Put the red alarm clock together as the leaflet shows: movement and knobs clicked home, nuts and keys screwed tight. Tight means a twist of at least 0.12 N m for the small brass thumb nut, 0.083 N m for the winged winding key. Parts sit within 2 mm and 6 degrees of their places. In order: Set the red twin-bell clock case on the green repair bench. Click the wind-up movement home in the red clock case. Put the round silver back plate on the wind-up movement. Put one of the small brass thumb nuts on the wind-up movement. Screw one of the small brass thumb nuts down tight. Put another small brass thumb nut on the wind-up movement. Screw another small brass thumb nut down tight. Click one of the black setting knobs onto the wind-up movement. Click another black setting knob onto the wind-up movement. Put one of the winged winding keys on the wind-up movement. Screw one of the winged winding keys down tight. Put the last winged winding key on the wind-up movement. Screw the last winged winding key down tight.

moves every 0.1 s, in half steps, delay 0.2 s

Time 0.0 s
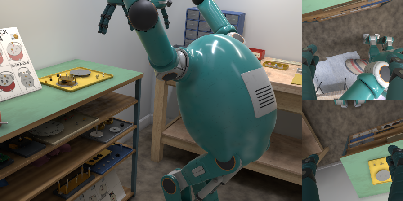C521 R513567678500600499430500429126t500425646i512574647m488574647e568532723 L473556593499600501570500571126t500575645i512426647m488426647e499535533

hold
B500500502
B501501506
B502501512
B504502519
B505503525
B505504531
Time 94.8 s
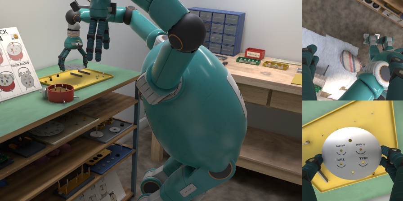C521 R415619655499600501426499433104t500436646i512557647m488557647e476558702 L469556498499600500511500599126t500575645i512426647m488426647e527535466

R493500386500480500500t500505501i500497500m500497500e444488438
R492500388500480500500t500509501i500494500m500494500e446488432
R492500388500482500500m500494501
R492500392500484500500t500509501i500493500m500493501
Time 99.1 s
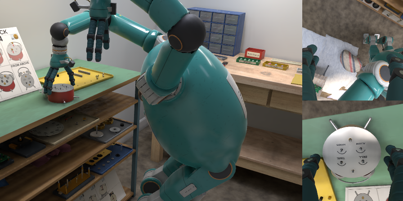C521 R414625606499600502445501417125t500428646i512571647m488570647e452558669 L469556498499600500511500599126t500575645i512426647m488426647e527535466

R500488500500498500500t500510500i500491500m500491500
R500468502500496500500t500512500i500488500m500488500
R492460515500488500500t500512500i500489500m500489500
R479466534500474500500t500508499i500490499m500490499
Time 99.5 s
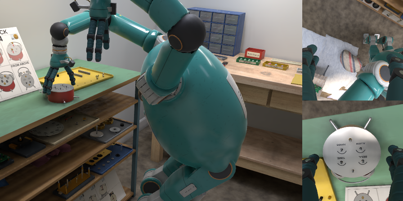C521 R414623606499600502445501416121t500431646i512569647m488569647e452557669 L469556498499600500511500599126t500575645i512426647m488426647e527535466

R469480548498464500500t500506500i500489500m500489500
R462492556498460498500t500505500i500489500m500489500e509506525
R462498558500456498500t500506500i500488500m500488500
R464500556502452500500t500506499i500489497m500488497
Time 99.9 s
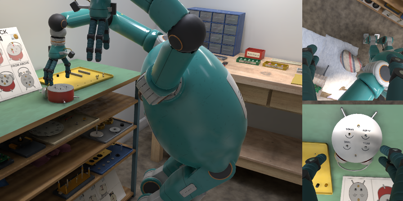C521 R409617614498600500464500407096t500442646i512555647m488555647e454557674 L469556498499600500511500599126t500575645i512426647m488426647e527535466

R464502556500448500500t500507499i500489493m500488493
R462500556500446500500t500508500i500487487m500488487
R462500556500444500500t500508498i500488487m500488487
R462500556500444500500t500509494i500489490m500489490e505506511
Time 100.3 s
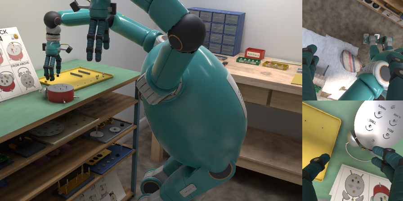C521 R400617627499600500504500400071t500450645i512539640m488538640e455561679 L469556498499600500511500599126t500575645i512426647m488426647e527535466

R464500556500444500500t500509491i500490495m500490495e499508506
R464498556502444500500t500511487i500490498m500491498e499510504
R464502556502446500500t500511489i500490499m500495499
R462504556500446500500t500509493i500495500m500495500
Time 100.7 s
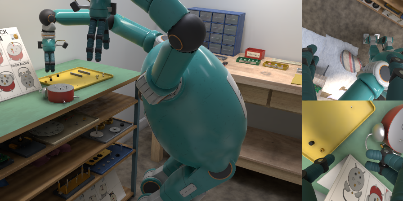C521 R392617640500600499545499410046t500463637i512526631m488525631e455563680 L470556498499600500511500599126t500575645i512426647m488426647e527535466

R465510554500448500500t500507497i500495500m500495500
R467522550502452500500t500506499
R475538537502454500500t500506500i500498500m500497500
R485554520500458500500t500507500
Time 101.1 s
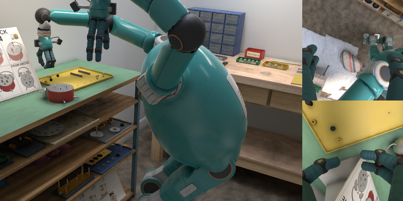C521 R385618650500600499572499430031t500472629i512519630m488521630e453567679 L469556498499600500511500599126t500575645i512426647m488426647e527535466

R493556507500466502500e499522506
R498546502502476502500t500504500
R500528500500486500500t500502499i500497499m500497499
R500514500500494500500t500502500i500500501m500499500
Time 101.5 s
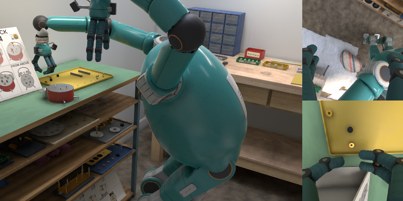C521 R382629654500600500588500453022t500479629i512518630m488519630e453572680 L469556498499600500511500599126t500575645i512426647m488426647e527535466

Rt500503499i500497499m500497499
Rt500501501i500501501m500501501
Ri500501500
R501502504500494500500
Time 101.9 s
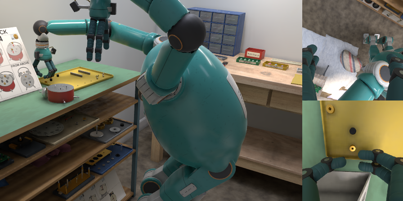C521 R383632654500600500590500457018t500482629i512516630m488517630e453573680 L469556498499600500511500599126t500575645i512426647m488426647e527535466

R504508515500480500500m500501500
R504514519500474500500
R503518510500476500500
R500522502500484498500
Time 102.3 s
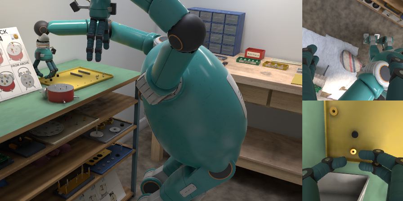C521 R383634657500600500595500470019t500481630i512518631m488518631e453574682 L470556498499600500511500599126t500575645i512426647m488426647e527535466

R500522500499494494500
R500520498497500494500
R500518498499500496500
R498512500
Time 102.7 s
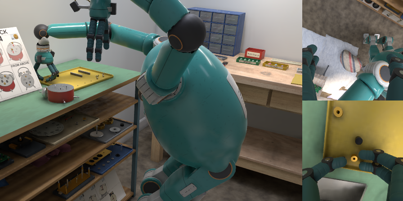C521 R383638657503600499597496474020t500481630i512518631m488518631e452577681 L469556498499600500511500599126t500575645i512426647m488426647e527535466

hold
R500504500t500499500
hold
Rt500498501
Rt500504501i500495500m500495500
hold
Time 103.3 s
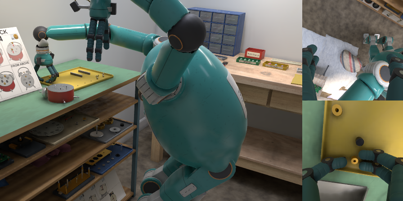C521 R383639657504600499597496475019t500482628i512518631m488518631e452577680 L470556498499600500511500599126t500575645i512426647m488426647e527535466

Ri500495500m500495500
Rt500503501i500495500m500495500
Rt500502501i500495500m500495500
Rt500502501i500495500m500495500
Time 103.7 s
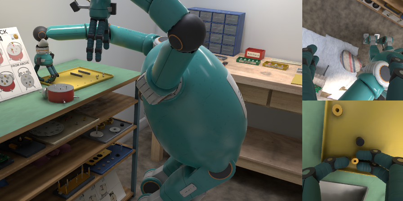C521 R383639657504600499597496475008t500486629i512512631m488512631e452577680 L470556498499600500511500599126t500575645i512426647m488426647e527535466

Rt500503501i500495500m500495500
Rt500503500i500495500m500495500
Rt500499500i500499500m500500499
Rt500501498i500499498m500499498
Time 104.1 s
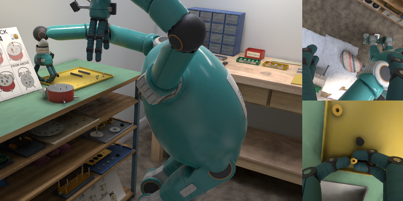C521 R383639657504600499597496475002t500488629i512508631m488508631e452577680 L470556498499600500511500599126t500575645i512426647m488426647e527535466

Ri500499498m500499498
Rt500503499i500498499m500497499
hold
hold
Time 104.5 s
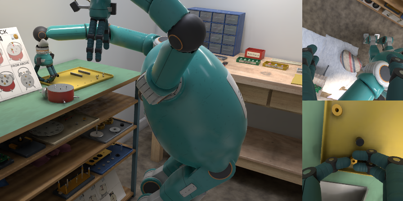C521 R383639657504600499597496475002t500488628i512508630m488507630e452577680 L470556498499600500511500599126t500575645i512426647m488426647e527535466

R500480500
R500458500500502500500
R502432498500506502500e504462497 Le502500500
R507420491500512500500
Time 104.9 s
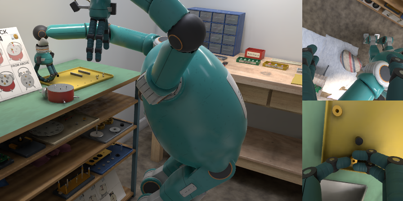C521 R383633657504600499596496474002t500489629i512507630m488507630e452576680 L469556498499600500511500599126t500575645i512426647m488426647e527535466

R523424467500516500500
R538442440500518500500
R549468422502518502500
R554488412502520502500e508478503
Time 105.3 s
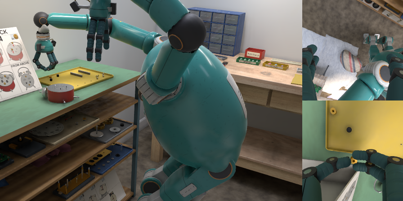C521 R389619648503600499593497462002t500489629i512507630m488507630e454567680 L469556498499600500511500599126t500575645i512426647m488426647e527535466

R557498407500522502500e503482496
R557500407500522500500e498486488
R556502409500520500500e493486479
R556500409500520500500
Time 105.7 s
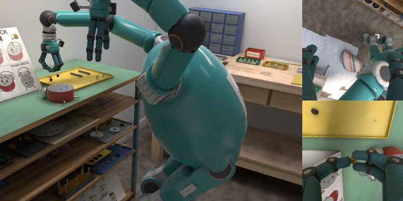C521 R400618630501600499587499450002t500489629i512507630m488507630e455563680 L470556498499600500511500599126t500575645i512426647m488426647e527535466

R556500409500520500500
R556500411500518502500
R549502422500514502500
R539504434500512500500
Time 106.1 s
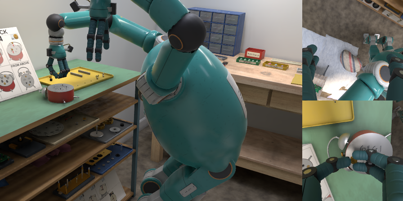C521 R413618608500600500578500437002t500489629i512507630m488507630e452561673 L469556498499600500511500599126t500575645i512426647m488426647e527535466

R526508455e492492471
R516512474500504500500
R508510489
hold
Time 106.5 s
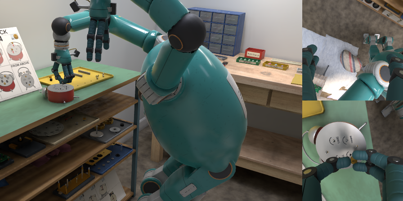C521 R418620599500600500574501433002t500489629i512507630m488507630e450559667 L469556498499600500511500599126t500575645i512426647m488426647e527535466

hold
hold
R509504511
R515508522
R512514518498498498500
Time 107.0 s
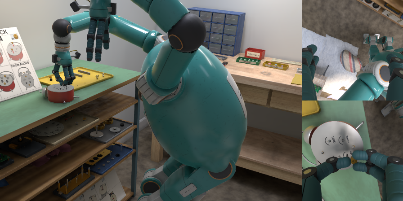C521 R419620600500600500574500433002t500489629i512507630m488507630e451560668 L469556498499600500511500599126t500575645i512426647m488426647e527535466

R505516507
R500514500
R500510498
R500508498
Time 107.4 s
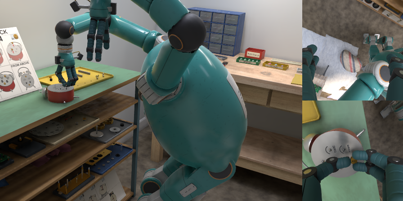C521 R421623603501600499575499434002t500489629i512507630m488507630e451561671 L469556498499600500511500599126t500575645i512426647m488426647e527535466

R500508500
R500506500
R500506500
hold
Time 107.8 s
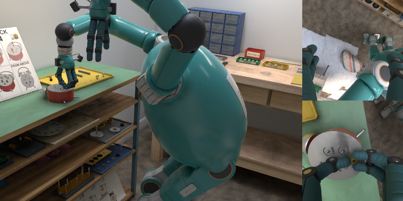C521 R421625602501600499575499434002t500489629i512507630m488507630e451562671 L469556498499600500511500599126t500575645i512426647m488426647e527535466

hold
hold
R500502500
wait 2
R500502500
hold
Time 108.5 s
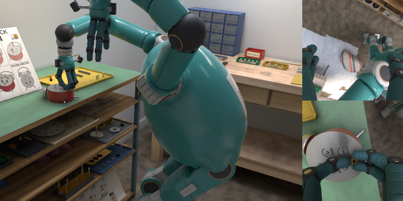C521 R421626602501600500575499434001t500489629i512507630m488507630e451563671 L469556498499600500511500599126t500575645i512426647m488426647e527535466

hold
Rm500499499
Rt500498500i500503500m500504500
Rt500493501i500509500m500509500
Rt500492501i500510500m500510500
Ri500509500m500509500
Rm500505500
Ri500502500
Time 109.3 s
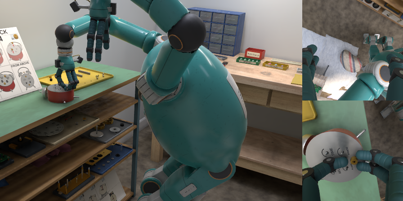C521 R421626602501600500575499434017t500482630i512516630m488516630e451563671 L469556498499600500511500599126t500575645i512426647m488426647e527535466

hold
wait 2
R500488500m500499500
R500474500
R500462500
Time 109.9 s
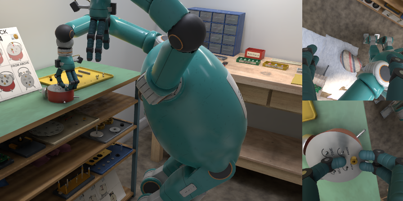C521 R421626602501600500575499434021t500481630i512518630m488519630e451562671 L469556498499600500511500599126t500575645i512426647m488426647e527535466

R500460500
R500474502
hold
R500500500
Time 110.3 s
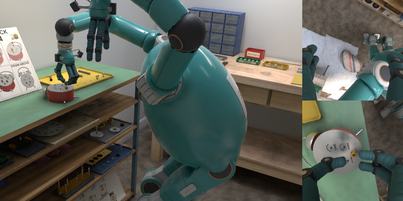C521 R421618602501600499575499434020t500481630i512518630m488518630e452559671 L469556498499600500511500599126t500575645i512426647m488426647e527535466

hold
Ri500500501m500501501
Rt500494506i500506506m500507506
Rt500478516i500523516m500524516
Rt500462518i500543517m500543517
Rt500453510i500548510m500548510
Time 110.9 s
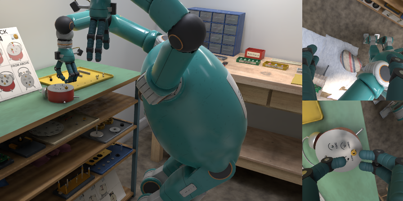C521 R421618602501600500575499434033t500474636i512525637m488525637e452559670 L469556498499600500511500599126t500575645i512426647m488426647e527535466

hold
Rt500479497i500518497m500518497
Rm500506498
hold
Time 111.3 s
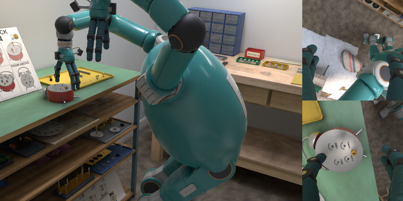C521 R421618602501600500575499434123t500430647i512570648m488570648e452559670 L469556498499600500511500599126t500575645i512426647m488426647e527535466

R500500500500496502500t500504500i500496500m500496500
R500502498502480502500t500512500i500488500m500488500e500496498
R498502498502464500500t500512500i500488500m500488500
R499502496500456500500t500510500i500489500m500489500
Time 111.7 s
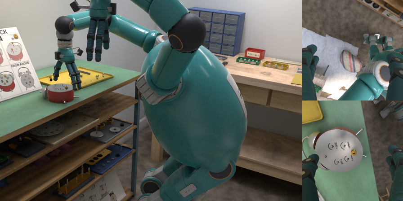C521 R421618602500600500579500439121t500430646i512569647m488569647e452559670 L469556498499600500511500599126t500575645i512426647m488426647e527535466

R500502498500454500500t500507500i500489500m500489500
R500500498502454500500t500505500i500489500m500488500
R500500498502454500500t500505500i500489500m500489500e498504498
R501500496500454500500t500506500i500489500m500489500
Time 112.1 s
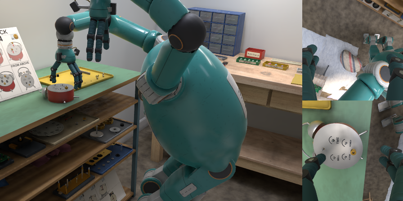C521 R421618602500600500593500464098t500441646i512556647m488556647e451561670 L469556498499600500511500599126t500575645i512426647m488426647e527535466

R501500496500454500500t500507499i500489500m500488500
R502500498500454500500t500508499i500488500m500488500e498502498
R502500498500454500500t500509500i500488500m500488500
R502500498500454500500t500509500i500488500m500488500
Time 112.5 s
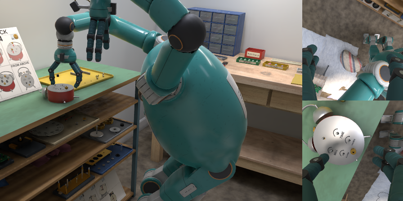C521 R421618601500600500600500498078t500448646i512543647m488543647e450562669 L469556498499600500511500599126t500575645i512426647m488426647e527535466

R502502498500454500500t500509500i500488500m500488500
R504500499500454500500t500509500i500488500m500488500
R504500499502454500500t500511500i500487500m500487500e500500500
R504500499502454500500t500512500i500487500m500488500
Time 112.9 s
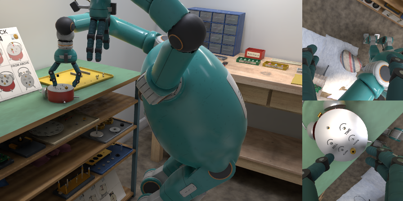C521 R421618601499600500594501533054t500458646i512530647m488529647e450564670 L469556498499600500511500599126t500575645i512426647m488426647e527535466

R504500499500454500500t500512500i500494500m500494500
R504500501500454498500t500512500i500494500m500495500
R504500501500454500500t500512500
R506500501500454500500t500503499i500496499m500496499
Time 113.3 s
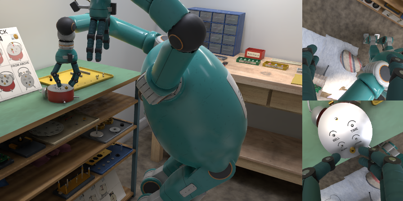C521 R422618601500600500575500566027t500473646i512517647m488517647e450565670 L469556498499600500511500599126t500575645i512426647m488426647e527535466

R506500503500456500500t500514494i500488495m500488495e500500500
R502500502500472500500t500503499i500499499m500499499
Rt500512496i500493497m500493497
Rt500516493i500489495m500489495
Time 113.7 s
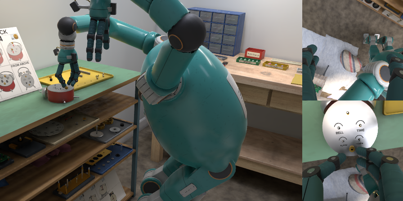C521 R423618601499600500552500585007t500485643i512509644m488509644e450565670 L469556498499600500511500599126t500575645i512426647m488426647e527535466

Rt500497502i500503502m500503502
Rt500494505i500508504m500491496
Ri500510504m500485489
Rm500483489
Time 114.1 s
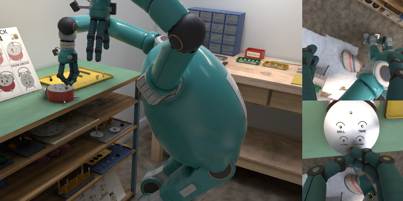C521 R423618601499600500552500585000t500491641i512506644m488506644e450565671 L469556498499600500511500599126t500575645i512426647m488426647e527535466

Rt500499500m500488490
Rm500493491
Rm500494491
hold
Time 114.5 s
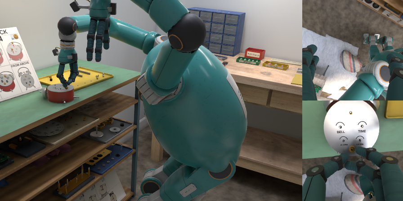C521 R423618601499600500552500585001t500484646i512514646m488490632e450565671 L469556498499600500511500599126t500575645i512426647m488426647e527535466

hold
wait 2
R498504500
R494508501502500498500m500498498
R494510501
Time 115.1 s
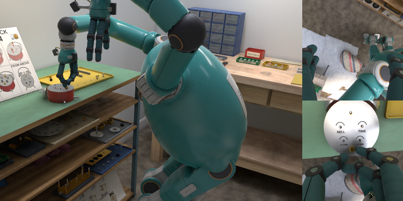C521 R423619601499600500552500585000t500484645i512514646m488488627e450565671 L469556498499600500511500599126t500575645i512426647m488426647e527535466

R498508500
R500508500
R500506500
R500504500
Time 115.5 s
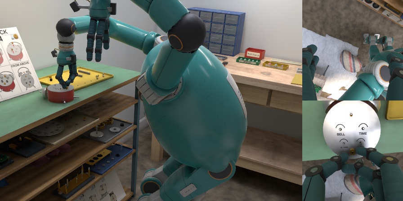C521 R422620601500600501552499585000t500484645i512514646m488488626e449566670 L469556498499600500511500599126t500575645i512426647m488426647e527535466

hold
hold
hold
Rt500521492i500481490
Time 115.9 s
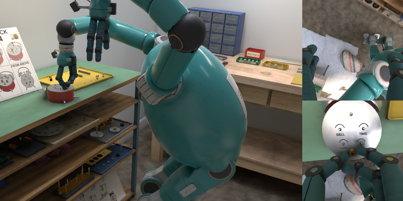C521 R422621601500600501552499585000t500484645i512514646m488488626e449567670 L469556498499600500511500599126t500575645i512426647m488426647e527535466

Rt500524490i500480490
Ri500481489
Rt500521488i500479487
Rt500523486
Rt500526483
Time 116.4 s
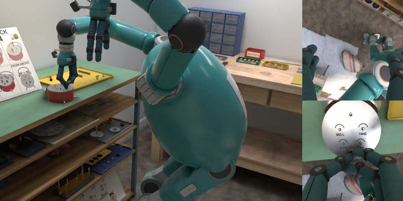C521 R422621601500600501552499585000t500494643i512508643m488490627e449567670 L470556498499600500511500599126t500575645i512426647m488426647e527535466

Ri500478487
hold
Ri500476486
hold
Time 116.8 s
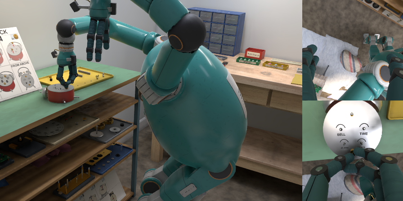C521 R422621601500600501552500585000t500495643i512510644m488490627e449567670 L469556498499600500511500599126t500575645i512426647m488426647e527535466

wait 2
R500508498500510500500
R497512496500528500500
R495512495500562500500
R493512495498592500500e501492496
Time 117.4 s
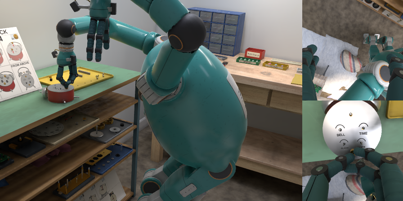C521 R422621601500600501564500576000t500496643i512510644m488491627e449567670 L470556498499600500511500599126t500575645i512426647m488426647e527535466

R492512497498608500500e501488494
R492512499498612500500e502490498
R492512499498612500500e502494500
R492512501500612500500e502494500
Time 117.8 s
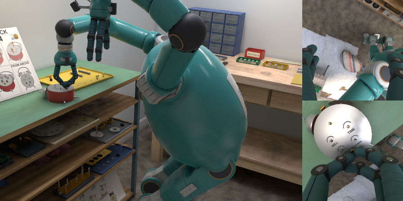C521 R421621600500600500600500509000t500496642i512511644m488491627e450564669 L470556498499600500511500599126t500575645i512426647m488426647e527535466

R494512501500614500500e502490498
R494512503500612502500e504488501
R496512503498614502500e506486503
R495512505498612502500
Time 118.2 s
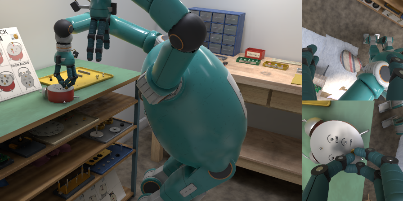C521 R420621601500600501580501440000t500496643i512511644m488491627e450561668 L470556498499600500511500599126t500575645i512426647m488426647e527535466

R497512506500612500500
R499512506500612500500e506488503
R499512506500614500500e508484503
R501512504500614502500e508484503
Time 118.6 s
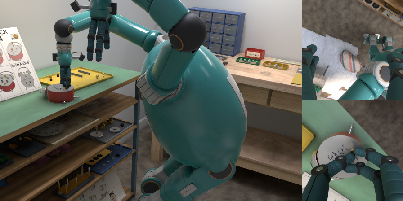C521 R420621602500600501511501401000t500496643i512511644m488491627e452558669 L470556498499600500511500599126t500575645i512426647m488426647e527535466

R501512504500612502500e506486501
R503512504500612500500e506484499
R504512503498614500500e506484499
R504512501500612500500e506484497
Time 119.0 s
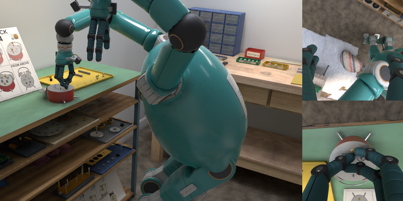C521 R421621603500600501434500425000t500496643i512511644m488491627e454553669 L470556498499600500511500599126t500575645i512426647m488426647e527535466

R506512501500612500500e507482495
R506512499500612500500e507480493
R504512497500614500500
R504512497500612500500
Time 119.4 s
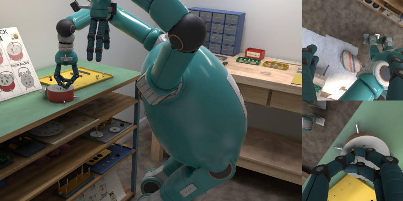C521 R422621603500600500400500498000t500496643i512511644m488491627e456549668 L470556498499600500511500599126t500575645i512426647m488426647e527535466

R505512495500612500500e506480487
R503510492500612500500e507476481
R503506492500612500500e509476481
R501504492500606500500e508478483
